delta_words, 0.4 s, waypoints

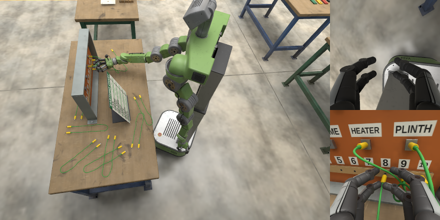R -490 1169 1055, -94 17 -30, -31 -1 95, 22, tips 18 -19 147, 18 19 147, -18 1 140, -18 -16 146. L 309 1622 494, 21 96 -21, -90 27 35, 40, tips 18 28 147, 18 -28 147, -18 -28 147, -18 28 147. Base. Camera 2112, 7 87 49, 100 -8 0

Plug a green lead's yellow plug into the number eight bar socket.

R left 7 up 2 ccw 1 tipleft 1 open 1t500500500i500500501m500491495r500513495 L right 0 tipaway 0 open 1t500500500i500500500m500500500r500500500 B500500500
